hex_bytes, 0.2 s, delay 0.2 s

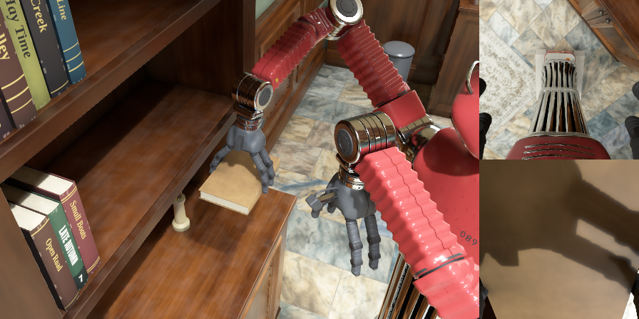R 3 797 861, -10 99 -14, 90 3 -44, 126, tips 18 -75 145, 18 73 146, -18 72 146, -18 -74 145. L 195 678 564, 0 100 -1, -37 1 93, 126, tips 18 74 147, 18 -74 147, -18 -74 147, -18 74 147. Camera 2043, 0 65 76, 100 0 0

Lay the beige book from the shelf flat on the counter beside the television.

82B81190480080080014A8008008008008008008008008008008008007F6806902800800800000800800800800800800800800800800800800
